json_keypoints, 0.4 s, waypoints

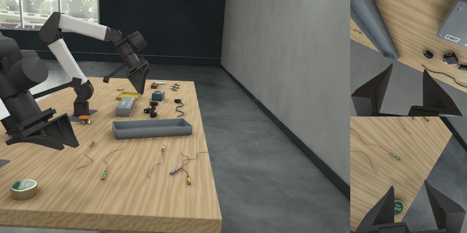R 324 -305 112, 46 5 -89, 76 -53 36, 75. L 310 320 121, 63 -14 -76, -13 95 -29, 75. Camera 684 -945 377, -17 95 -26, 98 18 4
{"right": {"points": [269.3, -311.2, 218.3, 288.2, -279.4, 94.6, 360.8, -330.0, 129.2]}, "left": {"points": [234.8, 337.7, 212.4, 304.2, 365.5, 107.2, 316.5, 275.3, 134.3]}}

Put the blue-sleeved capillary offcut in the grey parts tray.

{"right": {"points": [283.4, -306.5, 211.5, 296.8, -281.5, 85.6, 379.2, -307.9, 124.9]}}
